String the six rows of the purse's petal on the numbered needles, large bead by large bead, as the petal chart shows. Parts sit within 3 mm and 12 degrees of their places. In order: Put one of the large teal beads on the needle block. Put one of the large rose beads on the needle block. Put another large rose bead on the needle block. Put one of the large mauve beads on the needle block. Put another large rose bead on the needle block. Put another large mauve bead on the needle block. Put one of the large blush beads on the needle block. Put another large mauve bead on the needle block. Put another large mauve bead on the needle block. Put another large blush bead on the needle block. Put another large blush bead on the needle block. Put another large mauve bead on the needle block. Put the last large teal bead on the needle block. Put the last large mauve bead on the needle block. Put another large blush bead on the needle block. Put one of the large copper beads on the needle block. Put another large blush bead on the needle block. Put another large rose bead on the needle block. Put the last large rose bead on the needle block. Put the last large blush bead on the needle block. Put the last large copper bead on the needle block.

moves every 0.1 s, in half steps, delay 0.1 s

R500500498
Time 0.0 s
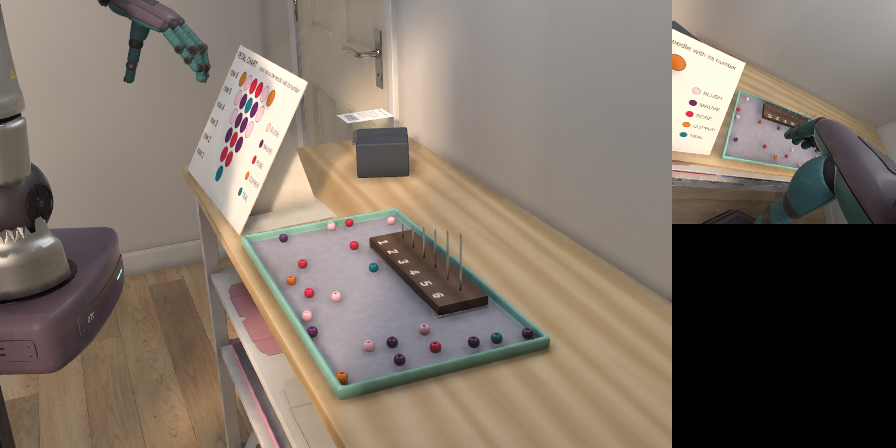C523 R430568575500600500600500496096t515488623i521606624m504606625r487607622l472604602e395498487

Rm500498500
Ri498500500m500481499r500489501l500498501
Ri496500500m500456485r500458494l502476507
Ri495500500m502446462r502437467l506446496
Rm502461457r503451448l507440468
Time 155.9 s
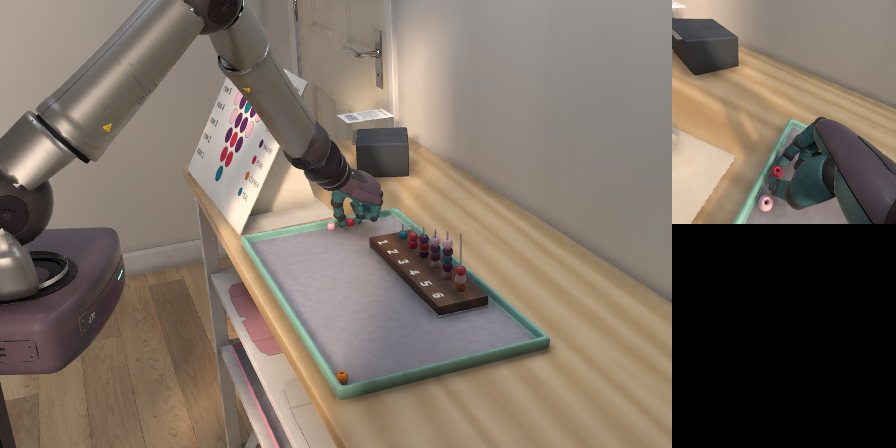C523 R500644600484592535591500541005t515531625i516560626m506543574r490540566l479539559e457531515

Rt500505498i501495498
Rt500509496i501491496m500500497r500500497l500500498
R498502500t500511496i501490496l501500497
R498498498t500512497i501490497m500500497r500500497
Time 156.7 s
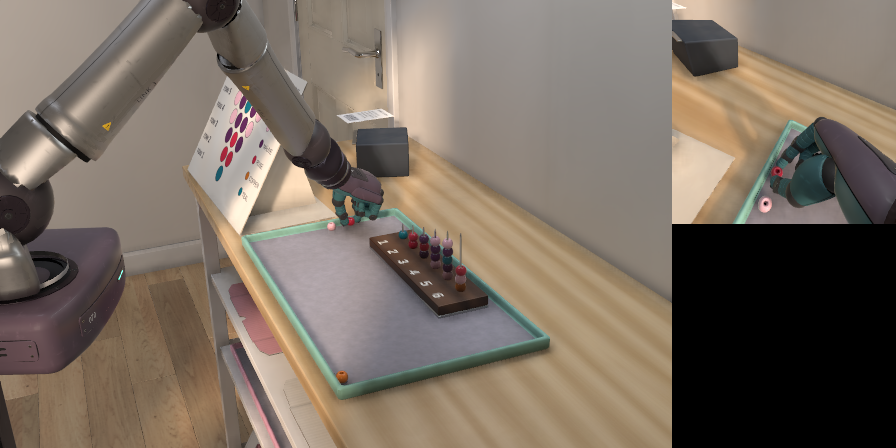C523 R500642600484592535591500541002t514533625i516558626m506544569r491540561l479540556e456530515

R540442413500486500500r499501499l500501499
R548442399500480500500
R551446391500476500500t502507498m500500501e494474432
R553448389500474500500t502507499e495478440
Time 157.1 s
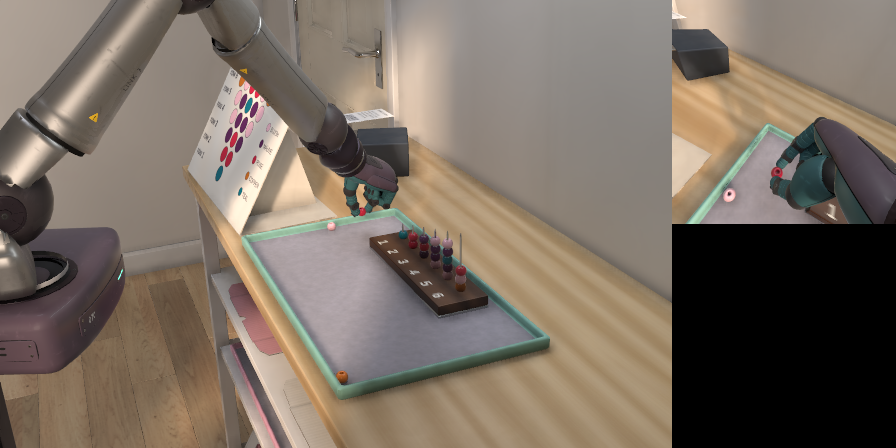C523 R506633587482593534588500547003t515532624i516557626m506544566r490541560l479541554e453523507

R553452387500472500500l500500501e499486444
R553452387500470500500t501506499r500501501e505494446
R553456385500470500500t501507498e509502448
R553458385500470500500e515508452
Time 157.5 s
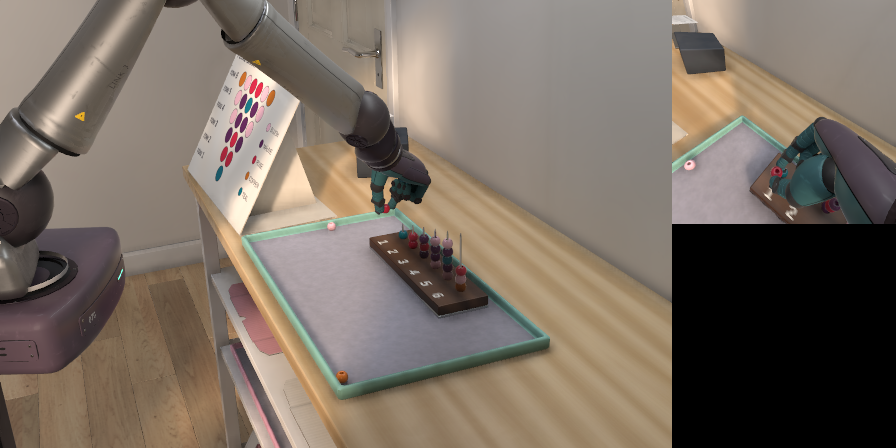C523 R516625568477593530579500561003t515532625i516558626m506544568r490541560l478541555e452520497

R553460385500472500500
R553462385500472500500
R555464385500474500500
R555468383500474500500
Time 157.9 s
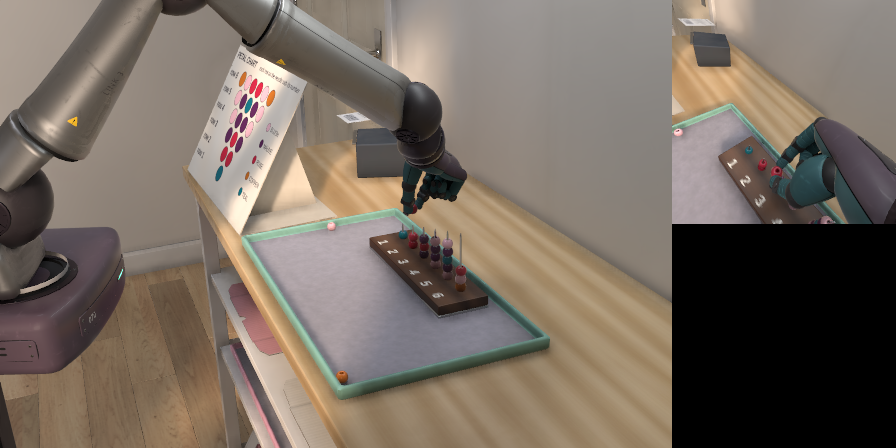C523 R526618549473593526568500574003t515533625i516558626m506544568r490542561l478541555e455522489

R553474385500478502500
R549482393500482502500
R538494415500488500500
R525504441
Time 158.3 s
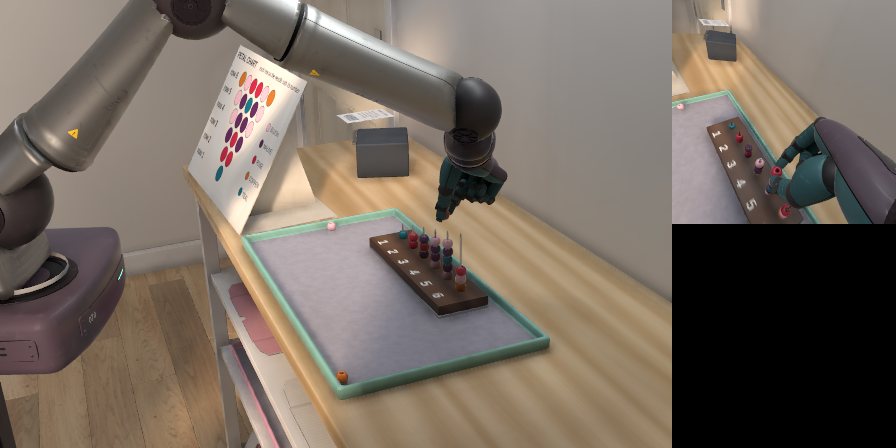C523 R536614530469593521557500582003t515533625i516558626m506544568r490542561l478541555e461528481

R511508470
hold
hold
hold
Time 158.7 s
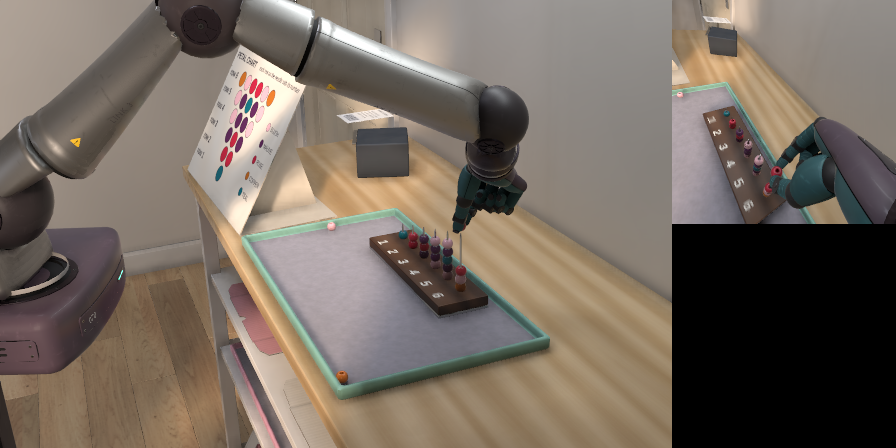C523 R539615523469593521555500584003t515533625i516558626m506544568r490542561l478541555e463531478

hold
R498502498
R498506498
R496510498
R496510500
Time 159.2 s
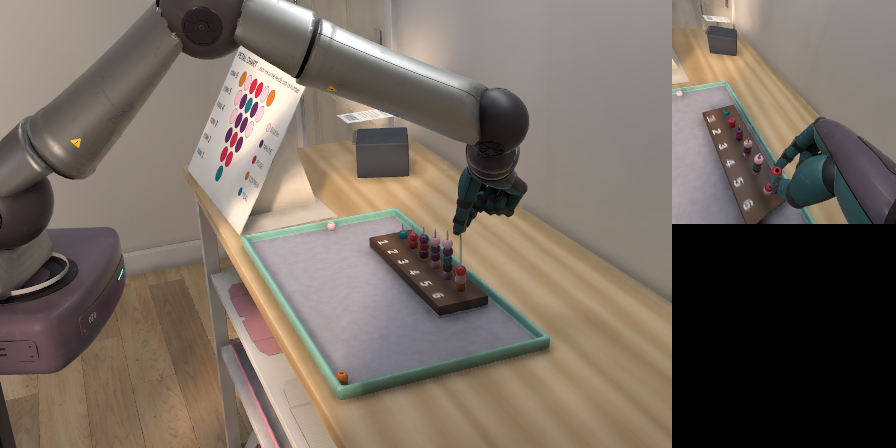C523 R539615523469593521555500584003t515533625i516558626m506544568r490542561l478541555e463532478

R498512500
R498512498
R498508498
hold
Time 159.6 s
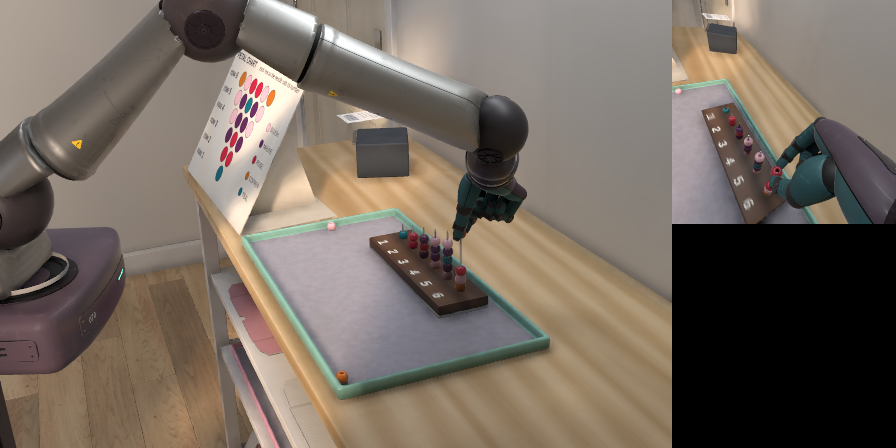C523 R539618523469593521555500584003t515533625i516558626m506544568r490542561l478541555e464533478

hold
hold
R498518498
R498538500
R498554500
